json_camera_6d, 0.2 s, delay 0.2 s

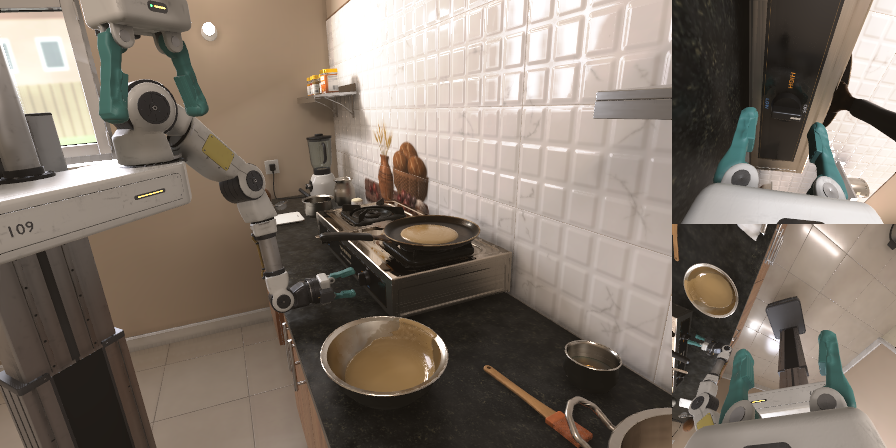R -163 -109 352, 8 95 30, -47 30 -83, 72. L 39 163 1065, 95 -17 28, -5 -92 -40, 56. Camera 543, -8 -95 -30
{"right": {"position": [-0.163, -0.109, 0.352], "rotation": [0.878, 0.075, -0.474, -0.473, 0.301, -0.828], "gripper": 0.072}, "left": {"position": [0.039, 0.163, 1.065], "rotation": [-0.321, -0.362, 0.875, -0.049, -0.917, -0.397], "gripper": 0.056}}

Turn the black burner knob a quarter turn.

{"right": {"position": [-0.163, -0.109, 0.352], "rotation": [0.877, 0.075, -0.474, -0.473, 0.302, -0.828], "gripper": 0.072}, "left": {"position": [0.067, 0.160, 1.071], "rotation": [-0.315, -0.272, 0.909, -0.078, -0.948, -0.310], "gripper": 0.056}}
